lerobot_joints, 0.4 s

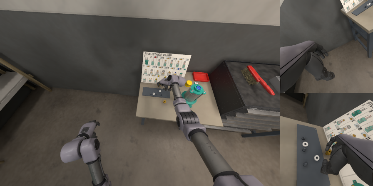R joints 44 8 43 32 -61 -48, 675 -287 811, 0 0 -100, 82 57 0, 17, tips 15 24 109, 23 69 110, 5 44 74, -11 40 66, -27 37 59. L joints -15 -8 140 -7 -88 -9, 346 262 915, -1 6 -100, -100 2 1, 59, tips 15 -10 125, 24 -84 126, 5 -84 125, -14 -85 122, -36 -84 109. Torso joints 478. Base. Camera 225 -9 1574, 48 -7 -87, -14 -99 0
{"right_j1.pos": 44.2, "right_j2.pos": 7.8, "right_j3.pos": 43.3, "right_j4.pos": 32.2, "right_j5.pos": -61.0, "right_j6.pos": -48.2, "right_grip.pos": 18, "right_thumb_x.pos": 15.4, "right_thumb_y.pos": 24.2, "right_thumb_z.pos": 108.6, "right_index_x.pos": 22.9, "right_index_y.pos": 68.6, "right_index_z.pos": 109.8, "right_middle_x.pos": 5.0, "right_middle_y.pos": 43.7, "right_middle_z.pos": 74.0, "right_ring_x.pos": -11.3, "right_ring_y.pos": 40.3, "right_ring_z.pos": 65.8, "right_little_x.pos": -27.0, "right_little_y.pos": 37.4, "right_little_z.pos": 59.1, "left_j1.pos": -15.0, "left_j2.pos": -7.7, "left_j3.pos": 140.0, "left_j4.pos": -6.7, "left_j5.pos": -88.3, "left_j6.pos": -8.7, "left_grip.pos": 62, "left_thumb_x.pos": 15.2, "left_thumb_y.pos": -9.7, "left_thumb_z.pos": 124.7, "left_index_x.pos": 23.9, "left_index_y.pos": -84.2, "left_index_z.pos": 125.8, "left_middle_x.pos": 5.0, "left_middle_y.pos": -84.1, "left_middle_z.pos": 125.1, "left_ring_x.pos": -14.2, "left_ring_y.pos": -84.8, "left_ring_z.pos": 121.6, "left_little_x.pos": -35.9, "left_little_y.pos": -84.3, "left_little_z.pos": 109.4, "t1.pos": 478.0, "forward.pos": 0.0, "left.pos": 0.0, "turn_left.pos": 0.0}

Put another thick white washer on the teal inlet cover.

{"right_j1.pos": 44.4, "right_j2.pos": 6.9, "right_j3.pos": 37.7, "right_j4.pos": 33.1, "right_j5.pos": -55.7, "right_j6.pos": -51.2, "right_grip.pos": 18, "right_thumb_x.pos": 15.5, "right_thumb_y.pos": 24.0, "right_thumb_z.pos": 108.6, "right_index_x.pos": 22.6, "right_index_y.pos": 68.7, "right_index_z.pos": 109.8, "right_middle_x.pos": 5.0, "right_middle_y.pos": 43.8, "right_middle_z.pos": 73.6, "right_ring_x.pos": -11.5, "right_ring_y.pos": 40.2, "right_ring_z.pos": 65.5, "right_little_x.pos": -27.3, "right_little_y.pos": 37.3, "right_little_z.pos": 59.2, "left_j1.pos": -14.9, "left_j2.pos": -7.8, "left_j3.pos": 140.0, "left_j4.pos": -6.7, "left_j5.pos": -88.3, "left_j6.pos": -8.7, "left_grip.pos": 62, "left_thumb_x.pos": 15.3, "left_thumb_y.pos": -9.4, "left_thumb_z.pos": 124.7, "left_index_x.pos": 23.6, "left_index_y.pos": -84.4, "left_index_z.pos": 125.8, "left_middle_x.pos": 5.0, "left_middle_y.pos": -84.2, "left_middle_z.pos": 125.1, "left_ring_x.pos": -14.4, "left_ring_y.pos": -84.6, "left_ring_z.pos": 121.6, "left_little_x.pos": -35.5, "left_little_y.pos": -84.4, "left_little_z.pos": 109.4, "t1.pos": 478.0, "forward.pos": 0.0, "left.pos": 0.2, "turn_left.pos": 0.0}
